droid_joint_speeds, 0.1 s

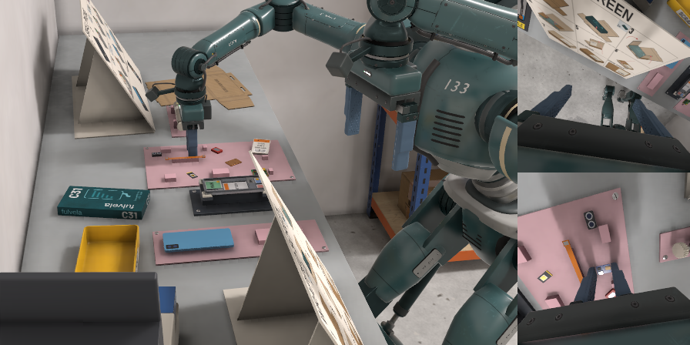R joints 113 67 -123 94 -82 79 -141, 454 -412 797, -1 -1 -100, -27 -96 1, 27. L joints 149 39 -125 80 -50 105 -148, 442 273 1113, 0 0 -100, 0 -100 0, 110. Torso joints 248. Base. Camera 1015 1062 1570, -39 -79 -47, -90 43 2

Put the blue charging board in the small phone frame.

[0.00, 0.00, 0.00, 0.00, 0.00, 0.00, 0.00, 0.80, 0.00, 0.00, 0.00, 0.00, 0.00, 0.00, 0.00, 0.00, 0.000, 0.000, 0.000, 0.00]
